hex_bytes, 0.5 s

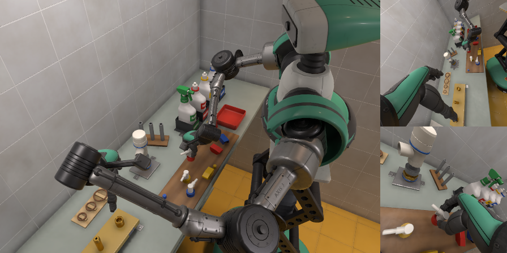R -12 904 834, -1 100 2, -55 -2 84, 12, tips 15 32 124, 25 58 126, 6 59 125, -10 41 58, -21 41 53. L -187 564 419, 0 100 0, 11 0 -99, 96, tips 15 12 123, 21 -106 124, 4 -106 125, -13 -107 122, -28 -104 102. Base. Camera 1823, -1 67 74, 100 2 0

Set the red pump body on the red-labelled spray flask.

78AB773AA81983A165FF68008008008008008008008008008008008007FC80C7F5800800800800800800000800800800800800800800800800800800800800800800800800800
